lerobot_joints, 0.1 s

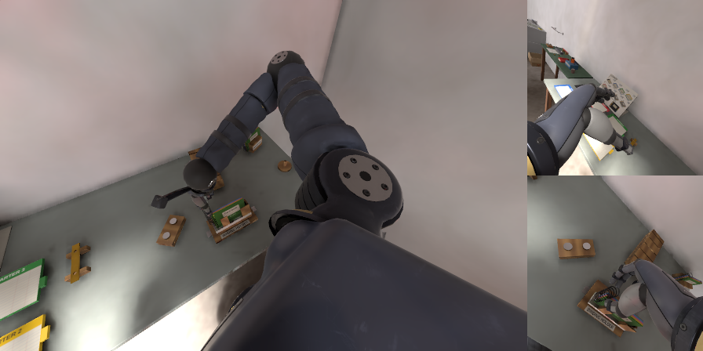R joints 99 51 -125 132 52 -69 109, 402 -189 962, -24 11 -97, 93 -28 -26, 32, tips 15 24 124, 24 70 126, 6 70 125, -10 41 63, -21 39 58. L joints 2 38 69 141 79 -92 66, 360 401 1288, 66 -62 -43, -73 -66 -17, 96, tips 15 12 123, 21 -106 124, 4 -106 125, -13 -107 122, -28 -104 102. Torso joints 785. Base. Head -57 52. Camera 91 -62 1490, 34 -52 -78, -84 -54 0
{"right_j1.pos": 99.2, "right_j2.pos": 50.9, "right_j3.pos": -124.8, "right_j4.pos": 131.6, "right_j5.pos": 51.8, "right_j6.pos": -69.2, "right_j7.pos": 108.6, "right_grip.pos": 33, "right_thumb_x.pos": 15.2, "right_thumb_y.pos": 23.8, "right_thumb_z.pos": 124.4, "right_index_x.pos": 24.0, "right_index_y.pos": 70.4, "right_index_z.pos": 125.6, "right_middle_x.pos": 5.9, "right_middle_y.pos": 70.3, "right_middle_z.pos": 125.4, "right_ring_x.pos": -9.8, "right_ring_y.pos": 41.0, "right_ring_z.pos": 63.4, "right_little_x.pos": -21.0, "right_little_y.pos": 38.6, "right_little_z.pos": 58.0, "left_j1.pos": 2.1, "left_j2.pos": 38.1, "left_j3.pos": 68.6, "left_j4.pos": 140.7, "left_j5.pos": 79.1, "left_j6.pos": -92.4, "left_j7.pos": 65.7, "left_grip.pos": 100, "left_thumb_x.pos": 15.0, "left_thumb_y.pos": 12.0, "left_thumb_z.pos": 123.1, "left_index_x.pos": 21.1, "left_index_y.pos": -105.6, "left_index_z.pos": 124.2, "left_middle_x.pos": 4.0, "left_middle_y.pos": -106.2, "left_middle_z.pos": 125.3, "left_ring_x.pos": -12.6, "left_ring_y.pos": -106.9, "left_ring_z.pos": 121.5, "left_little_x.pos": -28.2, "left_little_y.pos": -104.4, "left_little_z.pos": 102.2, "t1.pos": 784.7, "forward.pos": 0.0, "left.pos": 0.0, "turn_left.pos": 0.0, "pan.pos": -57.2, "tilt.pos": 51.7}

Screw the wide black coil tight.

{"right_j1.pos": 100.9, "right_j2.pos": 60.1, "right_j3.pos": -128.1, "right_j4.pos": 130.8, "right_j5.pos": 50.3, "right_j6.pos": -49.3, "right_j7.pos": 79.0, "right_grip.pos": 33, "right_thumb_x.pos": 15.3, "right_thumb_y.pos": 23.7, "right_thumb_z.pos": 124.4, "right_index_x.pos": 23.9, "right_index_y.pos": 69.7, "right_index_z.pos": 125.6, "right_middle_x.pos": 5.9, "right_middle_y.pos": 70.3, "right_middle_z.pos": 125.4, "right_ring_x.pos": -9.8, "right_ring_y.pos": 41.0, "right_ring_z.pos": 65.4, "right_little_x.pos": -20.7, "right_little_y.pos": 38.7, "right_little_z.pos": 59.2, "left_j1.pos": 2.0, "left_j2.pos": 38.1, "left_j3.pos": 68.6, "left_j4.pos": 140.4, "left_j5.pos": 79.1, "left_j6.pos": -92.4, "left_j7.pos": 65.4, "left_grip.pos": 100, "left_thumb_x.pos": 15.0, "left_thumb_y.pos": 12.0, "left_thumb_z.pos": 123.1, "left_index_x.pos": 21.1, "left_index_y.pos": -105.6, "left_index_z.pos": 124.2, "left_middle_x.pos": 4.0, "left_middle_y.pos": -106.2, "left_middle_z.pos": 125.3, "left_ring_x.pos": -12.6, "left_ring_y.pos": -106.9, "left_ring_z.pos": 121.5, "left_little_x.pos": -28.2, "left_little_y.pos": -104.3, "left_little_z.pos": 102.2, "t1.pos": 784.8, "forward.pos": 0.0, "left.pos": 0.0, "turn_left.pos": 0.0, "pan.pos": -57.1, "tilt.pos": 51.6}
